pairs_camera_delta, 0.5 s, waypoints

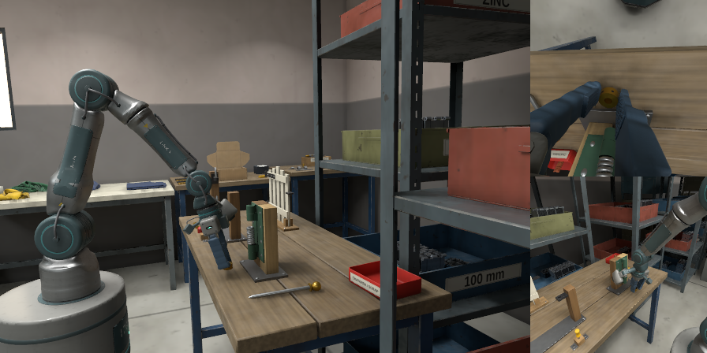R -118 254 1092, 30 95 11, 0 -11 99, 29. Camera 415, -3 -99 -12

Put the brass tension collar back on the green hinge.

position x=+27 y=-99 z=-5 rotation rx=-0.5 ry=-15.0 rz=-1.7 grip=-5
